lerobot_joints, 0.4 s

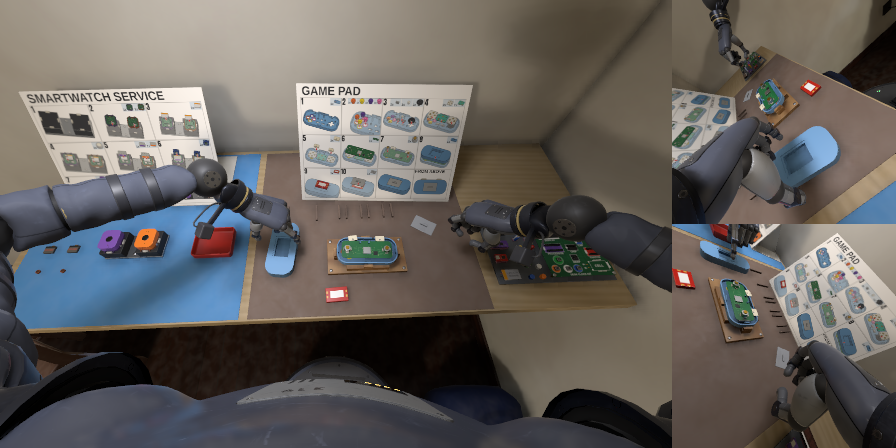R joints 39 73 -64 114 73 -38 -8, 447 -270 88, 0 0 -100, 69 72 0, 8, tips 17 30 106, 18 64 108, 7 44 74, -10 40 66, -22 39 60. L joints 60 55 -87 100 101 -48 -60, 440 171 53, 0 0 -100, 2 100 0, 57, tips 15 2 124, 15 -96 125, 7 -43 73, -10 -39 64, -21 -38 57. Torso joints 818. Base. Head 4 58. Camera 119 5 652, 53 4 -85, 7 -100 0
{"right_j1.pos": 39.4, "right_j2.pos": 72.9, "right_j3.pos": -64.5, "right_j4.pos": 114.0, "right_j5.pos": 72.6, "right_j6.pos": -37.9, "right_j7.pos": -8.5, "right_grip.pos": 9, "right_thumb_x.pos": 17.5, "right_thumb_y.pos": 30.3, "right_thumb_z.pos": 106.4, "right_index_x.pos": 17.7, "right_index_y.pos": 63.6, "right_index_z.pos": 107.5, "right_middle_x.pos": 6.7, "right_middle_y.pos": 43.7, "right_middle_z.pos": 73.6, "right_ring_x.pos": -10.1, "right_ring_y.pos": 40.1, "right_ring_z.pos": 65.9, "right_little_x.pos": -21.8, "right_little_y.pos": 39.3, "right_little_z.pos": 59.9, "left_j1.pos": 59.8, "left_j2.pos": 54.5, "left_j3.pos": -87.5, "left_j4.pos": 100.1, "left_j5.pos": 101.4, "left_j6.pos": -47.7, "left_j7.pos": -59.9, "left_grip.pos": 59, "left_thumb_x.pos": 15.0, "left_thumb_y.pos": 2.2, "left_thumb_z.pos": 124.5, "left_index_x.pos": 14.9, "left_index_y.pos": -96.4, "left_index_z.pos": 125.3, "left_middle_x.pos": 6.6, "left_middle_y.pos": -43.2, "left_middle_z.pos": 73.3, "left_ring_x.pos": -9.8, "left_ring_y.pos": -38.8, "left_ring_z.pos": 63.6, "left_little_x.pos": -21.0, "left_little_y.pos": -38.1, "left_little_z.pos": 57.0, "t1.pos": 817.7, "forward.pos": 0.0, "left.pos": 0.0, "turn_left.pos": 0.0, "pan.pos": 4.0, "tilt.pos": 58.0}

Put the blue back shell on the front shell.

{"right_j1.pos": 39.5, "right_j2.pos": 72.9, "right_j3.pos": -64.5, "right_j4.pos": 114.0, "right_j5.pos": 72.6, "right_j6.pos": -37.9, "right_j7.pos": -8.4, "right_grip.pos": 9, "right_thumb_x.pos": 17.4, "right_thumb_y.pos": 30.4, "right_thumb_z.pos": 106.4, "right_index_x.pos": 17.6, "right_index_y.pos": 63.6, "right_index_z.pos": 107.5, "right_middle_x.pos": 6.7, "right_middle_y.pos": 43.8, "right_middle_z.pos": 73.7, "right_ring_x.pos": -10.2, "right_ring_y.pos": 40.0, "right_ring_z.pos": 65.8, "right_little_x.pos": -21.5, "right_little_y.pos": 39.4, "right_little_z.pos": 59.9, "left_j1.pos": 57.7, "left_j2.pos": 52.9, "left_j3.pos": -88.2, "left_j4.pos": 99.2, "left_j5.pos": 99.2, "left_j6.pos": -45.0, "left_j7.pos": -58.7, "left_grip.pos": 60, "left_thumb_x.pos": 15.3, "left_thumb_y.pos": 2.8, "left_thumb_z.pos": 124.6, "left_index_x.pos": 14.8, "left_index_y.pos": -96.6, "left_index_z.pos": 125.3, "left_middle_x.pos": 6.6, "left_middle_y.pos": -43.3, "left_middle_z.pos": 74.1, "left_ring_x.pos": -9.9, "left_ring_y.pos": -39.6, "left_ring_z.pos": 64.6, "left_little_x.pos": -21.0, "left_little_y.pos": -38.3, "left_little_z.pos": 58.5, "t1.pos": 817.7, "forward.pos": 0.2, "left.pos": 0.0, "turn_left.pos": 0.0, "pan.pos": 4.0, "tilt.pos": 58.0}
